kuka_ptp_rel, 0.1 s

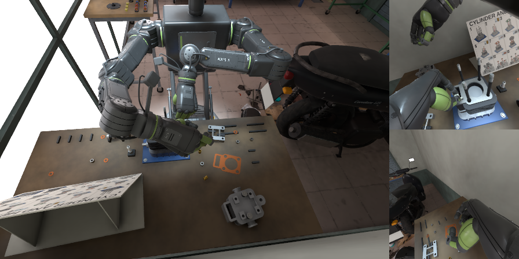R joints 93 18 -58 41 119 -85 1, 584 -44 1074, -49 55 -67, 73 69 3, 12, tips 18 28 106, 17 66 108, 6 44 74, -10 40 66, -22 39 60. L joints 100 7 -84 105 57 -88 113, 453 -120 963, 9 -34 -93, -99 -15 -4, 0, tips 15 -38 124, 16 -53 126, 6 -45 62, -10 -43 56, -22 -42 51. Torso joints 298. Base. Camera 856 -108 1498, -55 9 -83, 11 99 3

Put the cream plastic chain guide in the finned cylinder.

R: GRIP(11.5)
